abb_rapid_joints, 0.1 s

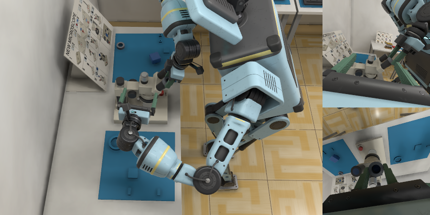R joints 146 -6 -99 111 -83 79 -64, 344 91 267, 32 -3 -95, 2 100 -3, 39. L joints 67 56 -37 101 -32 72 -75, 451 187 307, -17 -98 -8, -98 17 0, 110. Torso joints 411. Base. Camera 370 1084 1585, 0 -55 -84, -100 -1 1
T_ROB_R: MoveAbsJ [145.6,-6.3,-99.1,110.6,-82.9,78.6,-64.1], vmax, fine, tool0;
T_ROB_R: g_MoveTo 39.3;
T_ROB_L: MoveAbsJ [67.3,56.2,-37.2,100.9,-32.4,71.7,-75.2], vmax, fine, tool0;
T_ROB_L: g_MoveTo 110.0;
Set_torso [410.7];
Set_base [0.0,0.0,0.0];

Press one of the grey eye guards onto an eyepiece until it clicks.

T_ROB_R: MoveAbsJ [145.1,-6.2,-99.8,110.2,-83.5,78.3,-64.4], vmax, fine, tool0;
T_ROB_R: g_MoveTo 0.4;
Set_base [-0.1,0.1,0.0];
